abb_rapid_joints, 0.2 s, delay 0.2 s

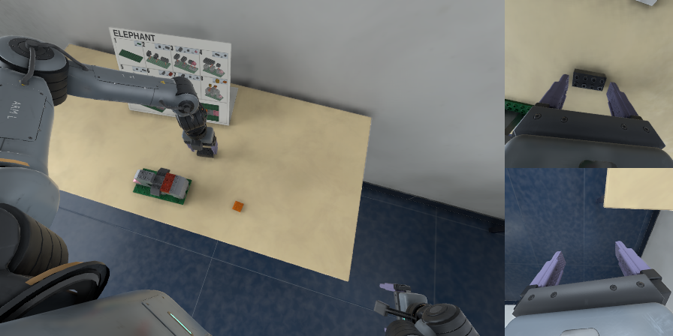R joints -15 5 7 122 21 -109 32, 329 -330 111, 0 0 -100, 84 54 0, 94. L joints 73 61 -114 92 -52 -10 -30, 407 408 44, 0 0 -100, 50 -87 0, 72. Torso joints 490. Base. Camera 205 34 837, 29 22 -93, 60 -80 0
T_ROB_R: MoveAbsJ [-14.9,4.6,7.0,121.9,20.6,-108.7,31.9], vmax, fine, tool0;
T_ROB_R: g_MoveTo 94.0;
T_ROB_L: MoveAbsJ [73.5,60.8,-113.8,92.4,-51.9,-9.7,-30.1], vmax, fine, tool0;
T_ROB_L: g_MoveTo 72.1;
Set_torso [490.0];
Set_base [0.0,0.0,0.0];

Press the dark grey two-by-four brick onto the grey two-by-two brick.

T_ROB_L: MoveAbsJ [72.4,60.2,-113.9,91.3,-50.8,-9.7,-30.5], vmax, fine, tool0;
